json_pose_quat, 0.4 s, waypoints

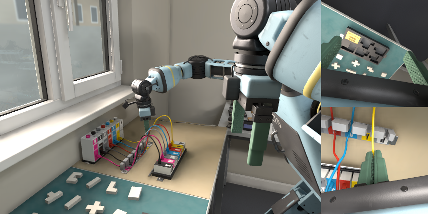R 584 -248 82, -11 -1 -99, 16 -99 -1, 2. L 331 350 340, 1 0 -100, 0 100 0, 110. Base. Camera 453 741 526, 7 -95 -31, -100 -8 1
{"right": {"position": [0.584, -0.248, 0.082], "rotation": [0.001, 0.995, 0.081, -0.056], "gripper": 0.002}, "left": {"position": [0.331, 0.350, 0.340], "rotation": [0.003, -0.002, 1.000, 0.000], "gripper": 0.110}, "base": [0.000, 0.000, 0.000]}

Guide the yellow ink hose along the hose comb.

{"right": {"position": [0.585, -0.227, 0.071], "rotation": [-0.002, 0.992, -0.086, -0.092], "gripper": 0.000}, "left": {"position": [0.331, 0.349, 0.341], "rotation": [0.001, 0.000, 1.000, 0.000]}, "base": [-0.001, 0.000, 0.000]}
